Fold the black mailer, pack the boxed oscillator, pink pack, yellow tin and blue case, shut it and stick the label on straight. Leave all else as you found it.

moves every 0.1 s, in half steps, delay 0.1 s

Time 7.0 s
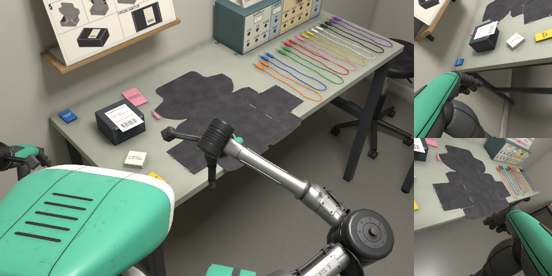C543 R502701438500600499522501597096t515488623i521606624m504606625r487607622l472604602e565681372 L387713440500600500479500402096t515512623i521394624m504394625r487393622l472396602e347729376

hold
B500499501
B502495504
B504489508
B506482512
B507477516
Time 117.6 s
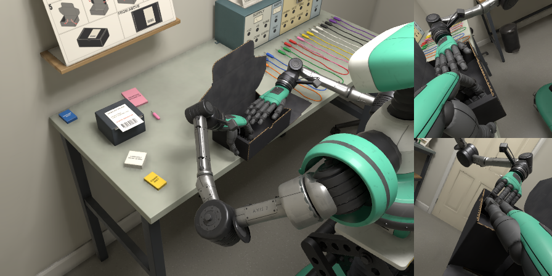C543 R548753534479586454439452437028t551605574i527643597m505654602r483645598l460623585e641733533 L522744501524596489432509428039t515480624i521427625m504426626r487426621l473424609e502720411

R500514497 L500516510486502498500
R500510497 L499520513482502499500
R500506497 L499518513482502499500t500498500i500501500r500502500l500502500
R500504497 L499510506488502497500t500496500i500504500m500501499r500506500l500505500
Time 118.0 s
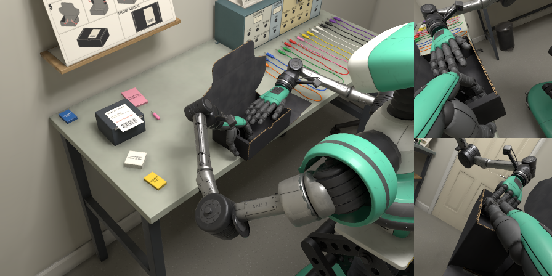C543 R548753534479586453439451437028t551605574i527643597m505654602r483645598l460623585e641733533 L522747502525594479431503428038t515480624i521426625m504427625r487426622l473424609e503720416

R500502497 L496502498496500495500t500496500m500500499
R500502497 L494498495502500496500t500496500i500504500m500499500r500501500l500505500
L493498493504500495500t500496500i500503500r500499499l500505500
L493498493504500495500i500503500l500505500
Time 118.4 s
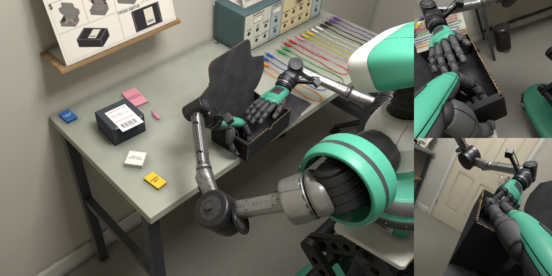C543 R548752534479586453439451438028t551605574i527643597m505654602r483645598l460623585e641733533 L521747502528593477430503428032t515476624i521430625m504427625r487428622l472430609e503720418

L493498493503500493500t500496500i500499500l500505500
Lt500496500l501500500
L496500498499500496500t500496500l500499500
L496500498t500496500
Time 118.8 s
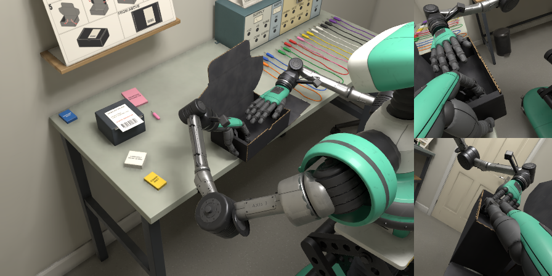C543 R548752534479585453439451438028t551605574i527643597m505654602r483645598l460623585e641733533 L520747501531592478430507429029t515472624i521430625m504427625r487428621l472432609e503720416

L496498498499500496500t501492497i500505499m500503499r500501500
Rt500500501 L498498497499500496500t502481494i500511498m500506499r500502500l500501500
L499498498499500496500t503473488i499516496m500508498r500504500l500502500
Lt502476490
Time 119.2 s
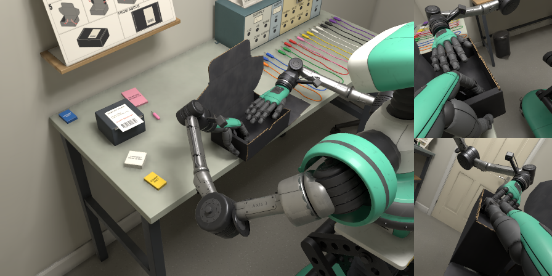C543 R548752534479585453439451438028t552605574i527643597m505654602r483645598l460623585e641733533 L520747500534591477431508429017t516464623i521433625m504430624r487429621l472431609e503720417

Rt499500500 Lt502481492i499513496m500506499r500503499l500502500
Rt500499500 L500498503i500510497r500503499l501502499
Rt501499500 Lt502482493i500511497l501503499
Lt501481492i500512496m500503499
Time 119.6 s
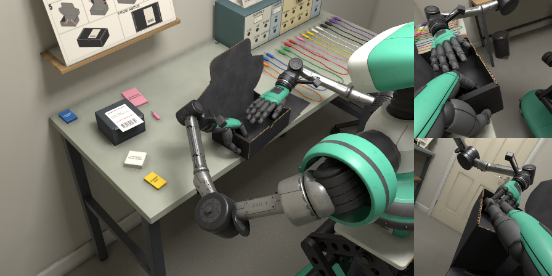C543 R548752534479585453439450438028t551605575i527643597m505654602r483645598l460623585e641733533 L520747500534591477430508429005t516458621i520439624m504437623r487433620l473434609e503720417

R500504497t501500500 Li500513496r500502500
Lt501480491i500514495m500503499
L501500502498498497500
Rt499501499 L500504500491498491500m501503500r500501500
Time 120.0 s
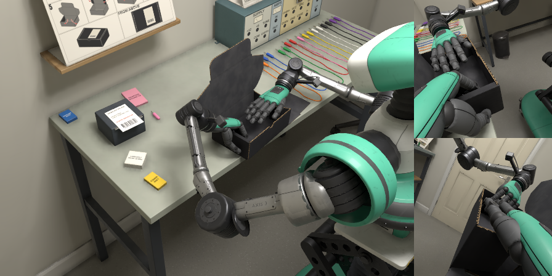C543 R548752534479585452439451438029t552605575i527643597m505654602r483645598l460623585e641733533 L519746500534591477430508429004t516458622i521439624m504439623r487435620l473435609e503720417

L502506499486500488500i499514495
Rt500500499 L502506499482500486500t502479490i499515495m500504499r500501500
L502506499482500486500
L502510496479500485500t504477490r500501500
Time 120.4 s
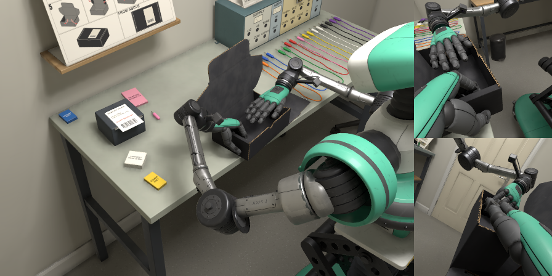C543 R548752534479585453439451438028t550606574i527643597m505654602r483645598l460623585e641733533 L520747500539587471430507428004t514459622i520440624m504439623r487436620l473435609e503720419

Rt501500500 L501514494479500485500t505476489m500504498
Li500514495
Rt501500501 L499516496486498488500t506475488i500515494r500501500
Rt500500501
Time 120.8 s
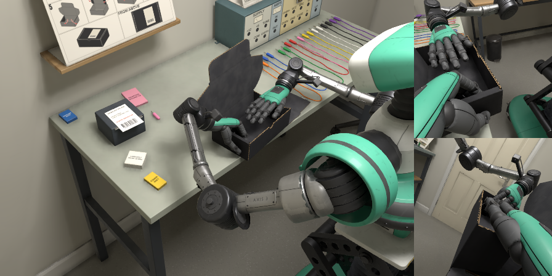C543 R549752534479585452439451438028t551605574i527643597m505654602r483645598l460623585e641733533 L520746500540585466430505429004t513459623i521440625m504440623r487436620l473436609e504719422

Rt500499501
hold
hold
Rt499501500 Lt507474488m501504499r500501500
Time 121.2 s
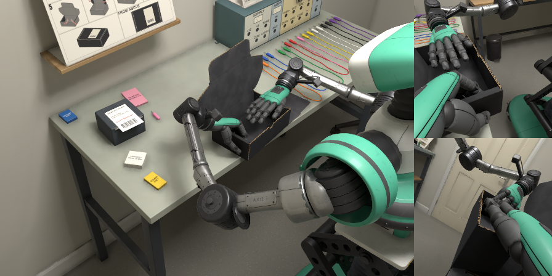C543 R549752534479585453439451438028t550605575i527643597m505654602r483645598l460623585e641733533 L520746500540585466430505429004t513459623i521440625m504440623r487437620l473436609e504719422

hold
Rt498501499 L500516493
Rt500500499 L500518493487498485500
L503520493
